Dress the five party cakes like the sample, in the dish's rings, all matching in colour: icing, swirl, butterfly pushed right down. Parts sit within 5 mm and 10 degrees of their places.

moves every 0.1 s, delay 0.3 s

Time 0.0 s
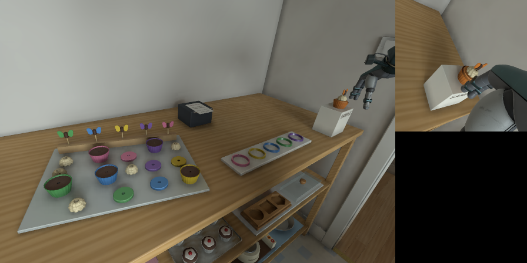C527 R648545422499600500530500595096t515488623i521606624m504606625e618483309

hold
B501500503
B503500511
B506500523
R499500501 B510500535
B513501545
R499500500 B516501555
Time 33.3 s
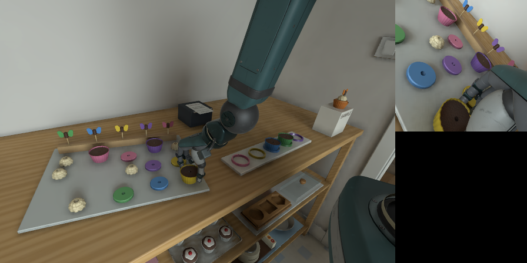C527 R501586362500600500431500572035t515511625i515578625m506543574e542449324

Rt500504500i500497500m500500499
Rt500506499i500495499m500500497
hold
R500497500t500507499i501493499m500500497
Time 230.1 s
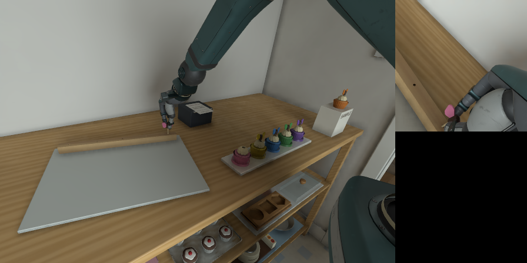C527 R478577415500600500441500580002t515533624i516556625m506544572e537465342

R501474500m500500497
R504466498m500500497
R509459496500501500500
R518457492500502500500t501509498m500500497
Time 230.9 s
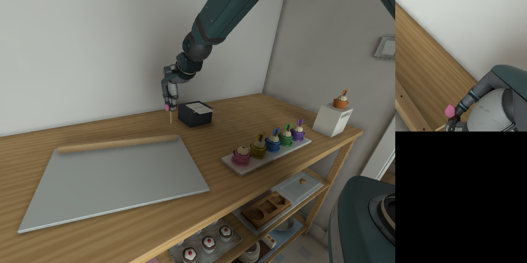C527 R484555413500600501442499582001t515533624i516556625m506544566e547451330

R551496478499507499500m500501499
R552500478499507499500
R552501478500507499500
R553501478500508499500
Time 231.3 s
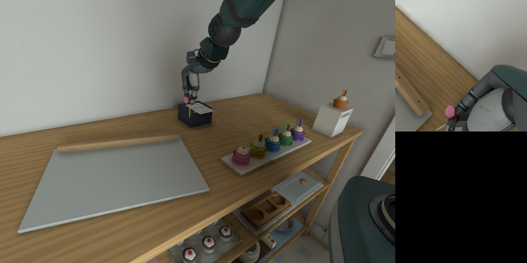C527 R503548404499600500449499586001t515534624i516556625m506544563e558442319

R553502478499509499500
R550503480499509499500
R544505482500509499500
R536506486500507499500
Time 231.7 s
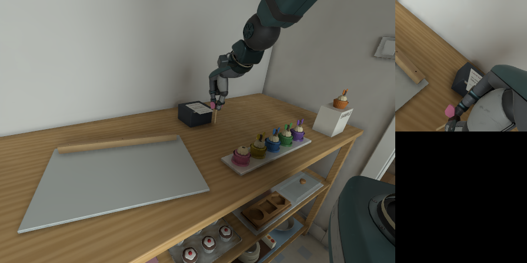C527 R523548394499600501459499591002t515534624i516556625m506545563e568437307

R526508490499505499500
R516508495500503499500
R508505499
hold
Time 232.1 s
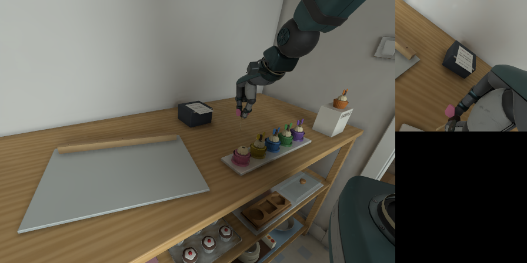C527 R539550387500600500469499595002t515534624i516556625m506545563e572436300

hold
hold
R500508499
R498517499
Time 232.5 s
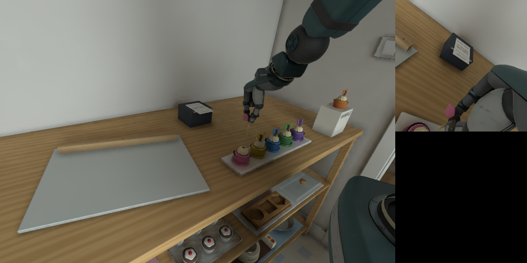C527 R542552386500600500471500596002t515534624i516556625m506545563e572436301

R497523499
R498523499500499500500
R499521498
R499519499
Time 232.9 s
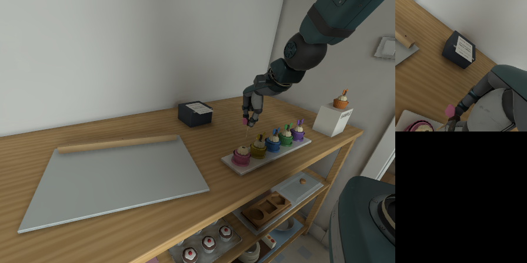C527 R542558386500600500471500596002t515534624i516556625m506545563e570437306

R499518500
R500518500
R501517500
R501516500
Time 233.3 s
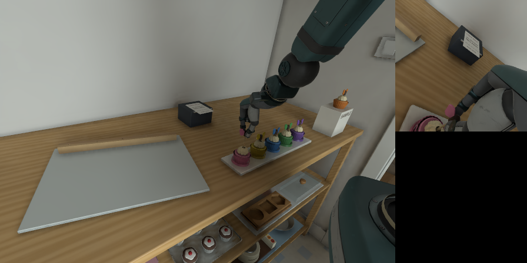C527 R541566385500600500470500595002t515534624i516556625m506545563e568439314

R500514500
R500510500
R501505500
hold
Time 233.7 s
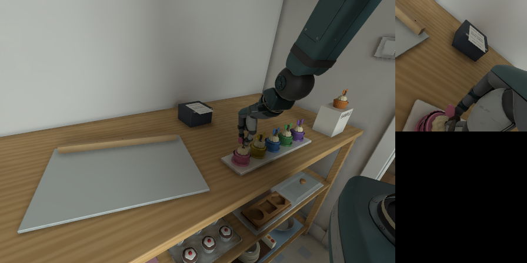C527 R541573385500600500470500595002t515534624i516556625m506545563e566442321

R500501500
hold
Rt501507498i501494498
Rt500502499i500498499
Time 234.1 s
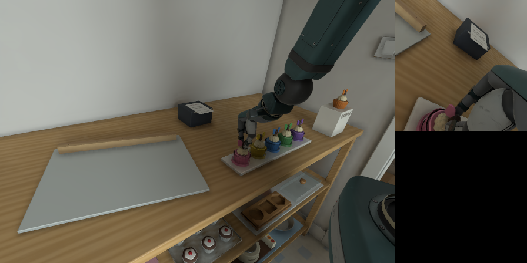C527 R542574385500600500470500595002t515534624i516556625m506545563e565442322

Rt500499500i500501500
Rt500497500i500503500
Rt500495500i499505500
Rt500491500i499512500m500498503
Rt500495500i499510500m500497505
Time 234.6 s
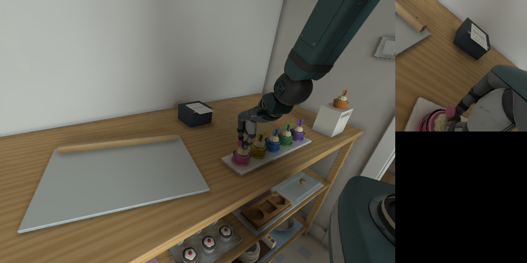C527 R541574385500600500470500595004t515532624i516557625m506545563e565442322

Ri500506500m500500506
R501499501500501500500m500500504
R503497504
R506495508500502500500m500500502
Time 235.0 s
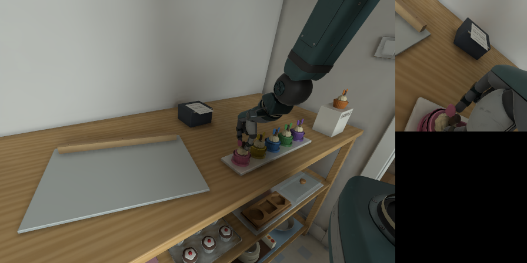C527 R541574385500600500470500595015t515525624i515568625m506543567e565442322

R508496511500503500500m500500502
R509498512500504500500m500500502
R507499512m500500502
R504499509m500500502
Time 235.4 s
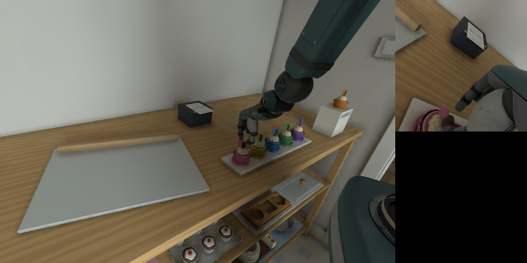C527 R543573388500600500473500596015t515525624i515568625m506543570e566442322

R502499505500501500500m500500502
R501500502m500500502
Rm500501502
hold
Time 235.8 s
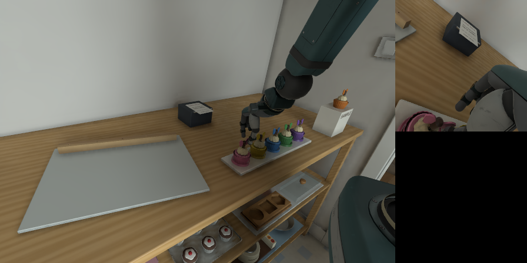C527 R545572392500600500475500597015t515525624i515568625m507543573e567443323

hold
R501493498t500493500i500507500
R502485497t500481500i500519500
R501475497t500477500i500522500
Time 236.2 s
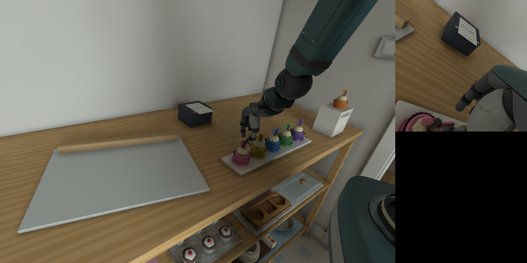C527 R545572392500600500476500597016t515525624i515568625m507544574e567443324

R500467499t500483500
R499460504
R498457509
R497461512
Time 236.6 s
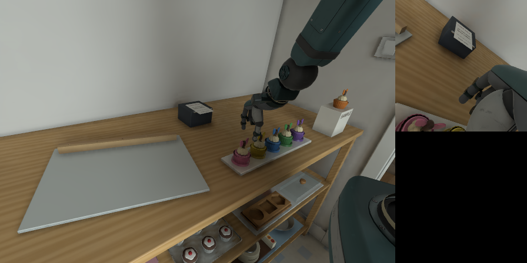C527 R546563391500600500476500597047t515504624i515590625m507544575e569439314

R496468513
R496476511
R497483509
R499491505
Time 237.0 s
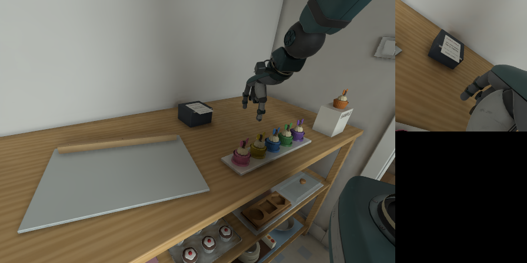C527 R545547395500600500476500597051t515502624i515591625m507544575e572436304

hold
R500500500
hold
hold
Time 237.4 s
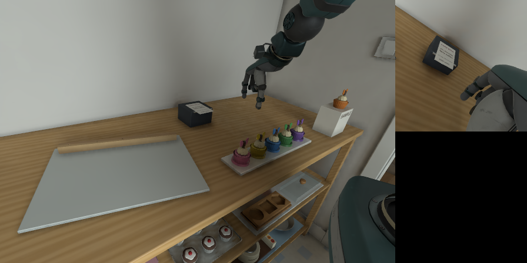C527 R544542398500600500476500597051t515502624i515591625m507544575e572436303

hold
hold
hold
hold
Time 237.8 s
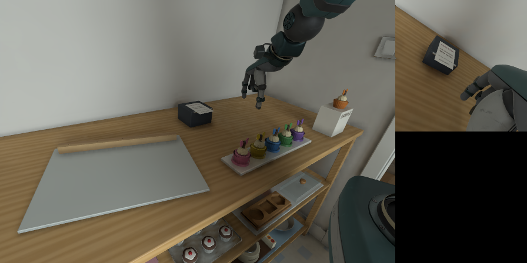C527 R544542398500600500476500597051t515502624i515591625m507544575e572436303

hold
hold
hold
hold
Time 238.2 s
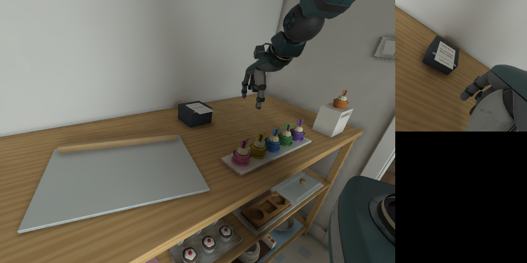C527 R544542398500600500476500597051t515502624i515591625m507544575e572436303

done
